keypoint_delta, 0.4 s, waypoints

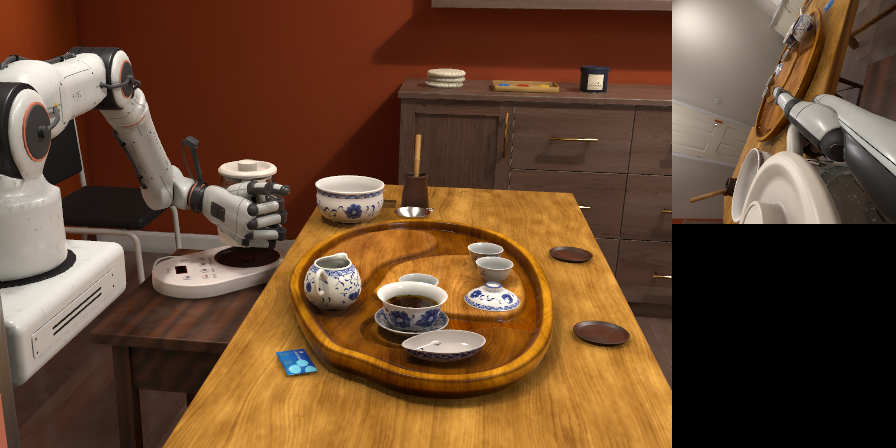R -78 455 1601, 93 2 36, 34 27 -90, 0, tips 93 135 113, 31 59 81, 7 66 83, -18 74 94, -40 64 98. Camera 517, 0 30 95, 100 -1 0

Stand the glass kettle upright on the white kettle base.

R500517499499507503499509503t499500500i501504499m500501498r500501499l500500499
